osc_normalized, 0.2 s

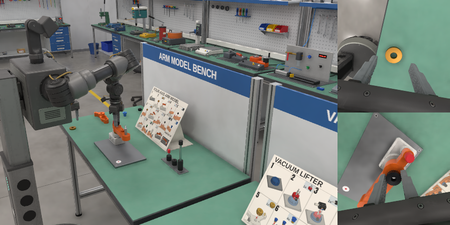R 454 28 143, 0 0 -100, 71 71 0, 29. L 305 415 65, 0 0 -100, 100 0 0, 66. Base. Camera -312 -1655 907, 52 77 -36, 83 -56 0

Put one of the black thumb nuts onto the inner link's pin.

[0.002, 0.004, -0.019, 0.000, 0.000, 0.000, 1.00, 0.000, 0.000, 0.000, 0.000, 0.000, 0.000, -0.19, 0.000, 0.000, 0.000]
